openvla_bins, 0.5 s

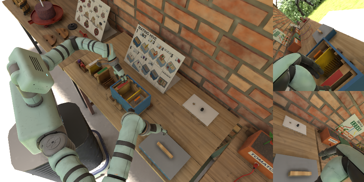R 79 197 838, 0 53 85, 100 -7 4, 81, tips 13 -10 103, 18 89 104, 3 90 105. L -97 -67 1106, 2 56 83, -74 -55 39, 28, tips 14 -17 104, 18 -57 106, 3 -57 105. Base. Camera 1071, 0 -53 -85

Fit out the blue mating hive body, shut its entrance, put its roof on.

128 128 128 128 128 128 255 128 128 128 128 128 128 128 128 128 68 80 157 132 131 135 72 128 126 128 128 128 128 128 128 128 128 128 128
